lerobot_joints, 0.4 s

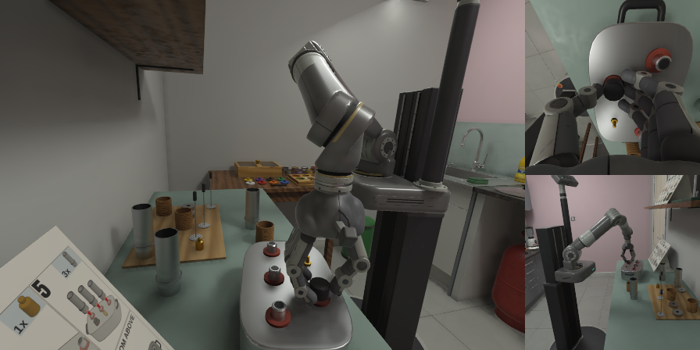R joints -22 50 59 94 -69 75 75, 339 512 131, 0 0 -100, 100 -3 0, 33, tips 0 -27 176, 30 22 177, 0 29 179, -30 23 177. Torso joints 742. Base. Camera 446 896 419, 2 -97 -24, -100 -3 4
{"j1.pos": -21.7, "j2.pos": 50.3, "j3.pos": 59.0, "j4.pos": 94.5, "j5.pos": -68.5, "j6.pos": 74.8, "j7.pos": 75.1, "grip.pos": 22, "thumb_x.pos": 0.0, "thumb_y.pos": -27.3, "thumb_z.pos": 175.8, "index_x.pos": 30.3, "index_y.pos": 22.3, "index_z.pos": 177.1, "middle_x.pos": 0.0, "middle_y.pos": 29.3, "middle_z.pos": 178.9, "ring_x.pos": -30.3, "ring_y.pos": 22.5, "ring_z.pos": 177.5, "t1.pos": 742.0, "forward.pos": 0.0, "left.pos": 0.0, "turn_left.pos": 0.0}

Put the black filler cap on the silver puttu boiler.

{"j1.pos": -24.5, "j2.pos": 47.5, "j3.pos": 54.0, "j4.pos": 94.5, "j5.pos": -63.1, "j6.pos": 71.8, "j7.pos": 120.3, "grip.pos": 12, "thumb_x.pos": 0.0, "thumb_y.pos": -23.9, "thumb_z.pos": 174.9, "index_x.pos": 30.3, "index_y.pos": 22.1, "index_z.pos": 178.0, "middle_x.pos": 0.0, "middle_y.pos": 21.7, "middle_z.pos": 176.9, "ring_x.pos": -30.3, "ring_y.pos": 22.9, "ring_z.pos": 177.5, "t1.pos": 743.2, "forward.pos": 0.0, "left.pos": 0.0, "turn_left.pos": 0.0}
